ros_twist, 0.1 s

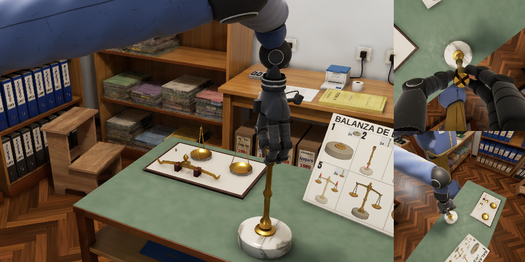R 761 -565 1130, -2 -3 -100, -55 -83 4, 18, tips 0 -20 175, 15 21 178, -15 19 177. Base. Camera -166 -1076 1670, 71 57 -41, 63 -78 0

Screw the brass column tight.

twist: {linear: {x: 0.002, y: -0.006, z: 0.000}, angular: {x: -0.04, y: -0.05, z: -1.87}}
gripper: {position: 0.004}
thumb: {thumb_x: 0.000, thumb_y: -0.012, thumb_z: 0.006}
index: {index_x: 0.000, index_y: 0.021, index_z: 0.008}
middle: {middle_x: 0.000, middle_y: 0.018, middle_z: 0.007}
cmd_vel: {linear: {x: 0.000, y: 0.000}, angular: {z: 0.00}}
